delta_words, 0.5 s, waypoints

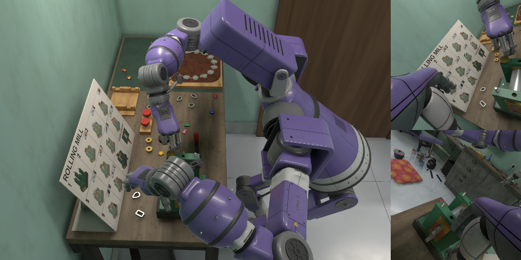R -80 899 762, 0 100 -1, 35 0 -94, 31, tips 15 23 124, 24 71 125, 6 66 124, -10 40 66. L -119 823 514, 0 100 0, 75 0 -66, 96, tips 15 12 123, 21 -106 124, 4 -106 125, -13 -107 122. Base. Camera 1095, 0 74 67, 100 1 0

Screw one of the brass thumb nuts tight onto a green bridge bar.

R right 8 down 2 near 3 tipaway 0 open 3t500500500i500500500m500505501r499500499 L near 1 B500500500
